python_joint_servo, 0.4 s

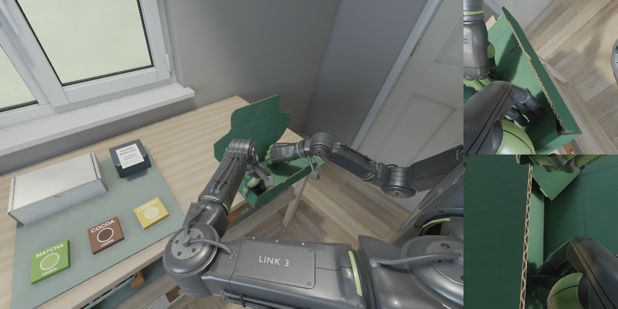R joints 20 14 -33 103 11 -65 -28, 523 -80 798, 45 -27 -85, 56 83 4, 0, tips 15 44 120, 19 56 124, 5 55 123, -12 54 120, -27 59 109. L joints 66 40 -79 98 83 -66 -38, 447 112 831, 7 21 -98, 0 98 21, 51, tips 15 -15 124, 21 -80 125, 4 -80 125, -12 -81 122, -27 -83 109. Torso joints 404. Base. Camera 133 454 1425, 58 -45 -68, -60 -80 2
right.servo_j([0.352, 0.241, -0.575, 1.799, 0.188, -1.128, -0.485])
right.gripper.move(0.000)
right.move_thumb(0.015, 0.044, 0.120)
right.move_index(0.019, 0.056, 0.124)
right.move_middle(0.005, 0.055, 0.123)
right.move_ring(-0.012, 0.054, 0.120)
right.move_little(-0.027, 0.059, 0.109)
left.servo_j([1.152, 0.697, -1.381, 1.716, 1.453, -1.144, -0.657])
left.gripper.move(0.051)
left.move_thumb(0.015, -0.015, 0.124)
left.move_index(0.021, -0.080, 0.125)
left.move_middle(0.004, -0.080, 0.125)
left.move_ring(-0.012, -0.081, 0.122)
left.move_little(-0.027, -0.083, 0.109)
torso.move(0.404)
base.move(0.000, 0.000, 0.000)

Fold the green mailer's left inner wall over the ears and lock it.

right.servo_j([0.341, 0.240, -0.585, 1.759, 0.197, -1.123, -0.488])
right.move_thumb(0.021, 0.073, 0.103)
right.move_index(0.020, 0.035, 0.114)
right.move_middle(0.005, 0.047, 0.119)
right.move_ring(-0.012, 0.051, 0.119)
left.servo_j([1.097, 0.732, -1.366, 1.680, 1.486, -1.091, -0.770])
left.gripper.move(0.038)
left.move_thumb(0.015, -0.027, 0.124)
left.move_index(0.021, -0.070, 0.125)
left.move_ring(-0.012, -0.069, 0.122)
left.move_little(-0.027, -0.071, 0.109)
